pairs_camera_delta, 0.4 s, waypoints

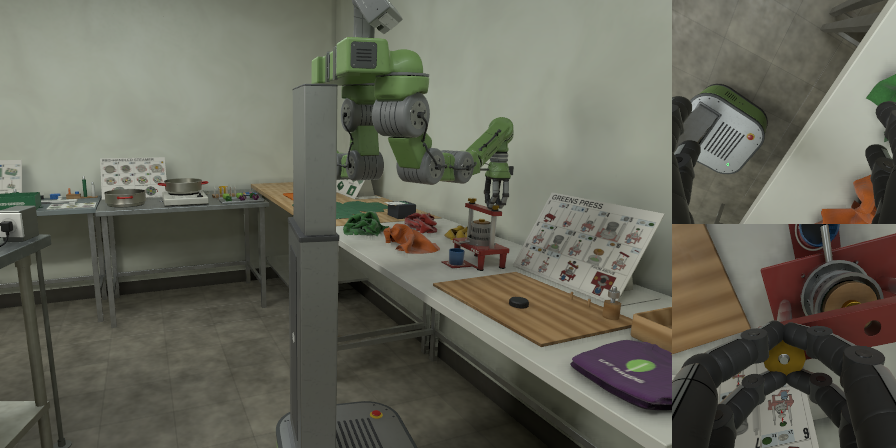R 556 -68 1716, -1 98 20, -9 -20 97, 0, tips 20 -6 147, 18 6 146, -18 8 145, -18 -5 146. L -80 -126 2096, -1 98 22, 67 -15 73, 126, tips 18 74 147, 18 -74 147, -18 -74 147, -18 74 147. Base. Camera 530, 1 -98 -22

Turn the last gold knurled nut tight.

R: position x=+0 y=+0 z=+1 rotation rx=-0.3 ry=+11.1 rz=+2.0 thumb thumb_x=-2 thumb_y=+18 thumb_z=-9 index index_x=+0 index_y=-22 index_z=-12 middle middle_x=+0 middle_y=-20 middle_z=-10 ring ring_x=+0 ring_y=+19 ring_z=-10 | L: position x=+0 y=+0 z=+0 rotation rx=+0.0 ry=+0.0 rz=-0.1 | base forward=+0 left=+0 turn_left=+0.0
